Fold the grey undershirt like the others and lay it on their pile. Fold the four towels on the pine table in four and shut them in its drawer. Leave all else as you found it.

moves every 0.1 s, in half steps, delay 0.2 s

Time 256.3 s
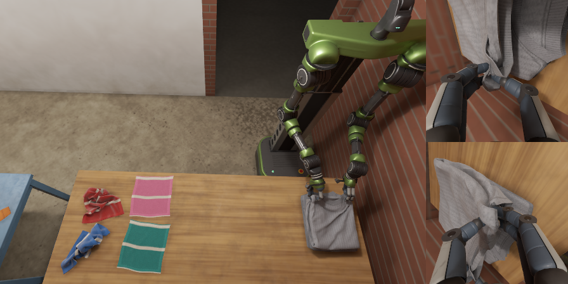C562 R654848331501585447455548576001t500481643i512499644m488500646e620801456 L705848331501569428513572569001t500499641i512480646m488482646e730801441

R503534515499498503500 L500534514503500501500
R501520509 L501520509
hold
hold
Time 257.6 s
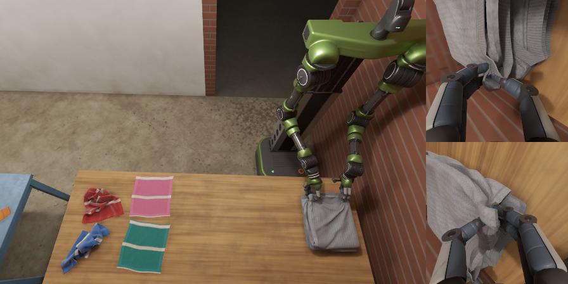C562 R654855334501585447454547575002t500482643i512500644m488501646e619801458 L705855334501571429513570570002t500499641i512480646m488482646e730801443

Rt500492503i500518502m500520501 Lt500522502i500496501m500493501
Rt500496501i500508501m500509500 Lt500509501m500496501
Rt500499500i500502500m500502500 Lt500501500i500499500m500499500
Ri500499500m500498500 Lt500499500
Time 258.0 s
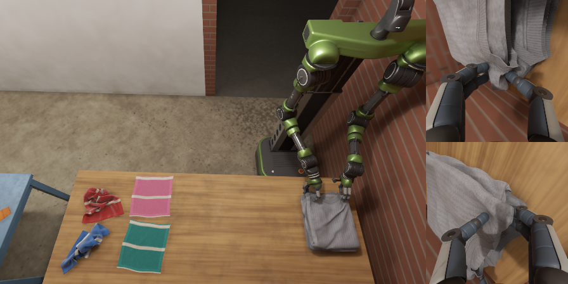C562 R654855334501585447454548575029t500476646i512523646m488523646e619801458 L705855334501571429513570570031t500526646i512478646m488478646e730801443

Lt500495498i500504499m500504499
Lt500491497i500507498m500507498
Li500507498m500507498
Li500505499
Lt500499500i500502500m500502500
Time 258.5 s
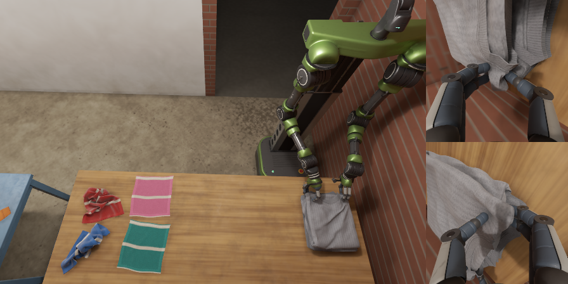C562 R654855334501585447454548575030t500476646i512523646m488523646e619801458 L705855334501571429513570570022t500520644i512482645m488481645e730801443

L501498504t500501501i500500501m500500501
R500498510 L501498512t500502501i500499501m500499501
R497498521503498501500 L503498522t500502501m500498501
R496498534504496502500 L504500534t500502501i500499501
R495498542504494502500 L505498543
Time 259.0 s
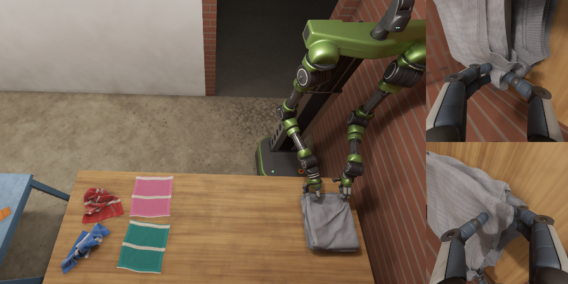C562 R654855335501585447454547575030t500476646i512523646m488523646e619801458 L705855335501571429513570570018t500519644i512483646m488483645e731801443

R493498551505494504500 L506498552t500502501
R491496554505492504500 L505496557
R491494554508492504500 L503496558t500503501i500495500m500495501
R493490553508492504500 L502490557
